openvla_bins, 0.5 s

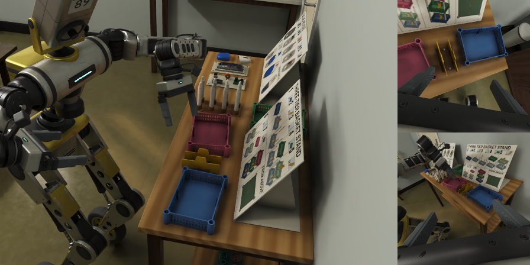R -303 35 944, 66 -2 75, 68 45 -59, 110. L -52 -48 1265, 21 96 20, -63 29 -72, 110. Base. Camera 920, 4 -80 -60

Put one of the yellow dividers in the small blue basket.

128 128 128 128 128 128 255 149 125 117 134 127 78 255 128 128 128
